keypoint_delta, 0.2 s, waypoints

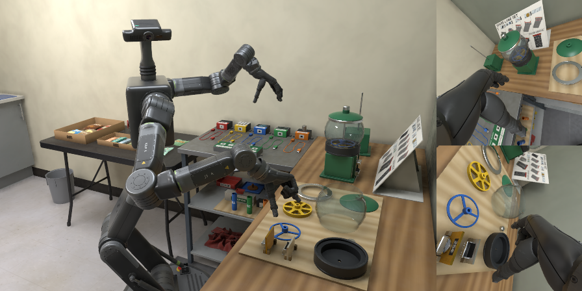R 203 551 973, 37 86 -36, 73 -3 68, 72, tips 15 -12 123, 16 105 124, 6 44 74, -10 40 66, -21 39 60. L 212 335 1539, 0 100 0, -98 0 -21, 96, tips 15 12 123, 21 -106 124, 4 -106 125, -13 -107 122, -28 -104 102. Base. Camera 718, -1 33 94, 100 2 0

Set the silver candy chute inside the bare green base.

R493509488499496499495500490t500500500i500500500m500500500r500500500l500500500 L500500500500500500500500500
